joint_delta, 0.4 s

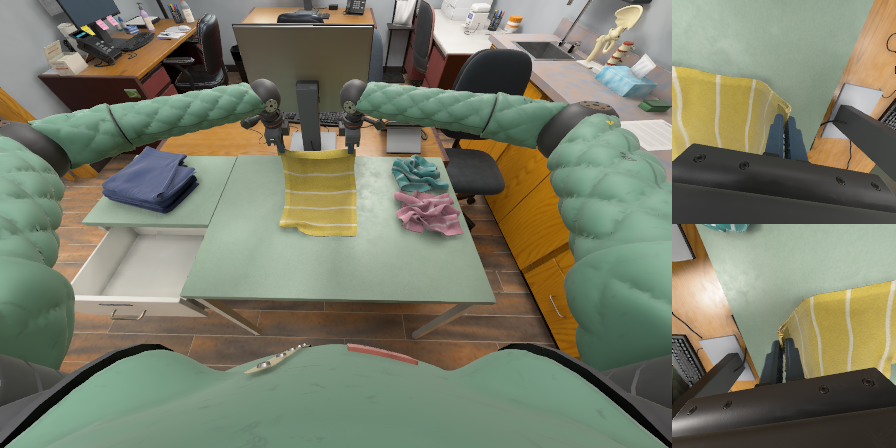R joints 82 32 -91 97 71 -81 -22, 838 -55 994, 21 -1 -98, -98 1 -21, 6. L joints 80 44 -88 100 72 -79 -33, 843 200 994, 21 -1 -98, 98 -2 21, 4. Torso joints 763. Base. Head 0 54. Camera 139 1 1511, 57 0 -82, 0 -100 0

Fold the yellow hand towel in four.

R500501500500500500499502 L500498500497502498499498 B500500500
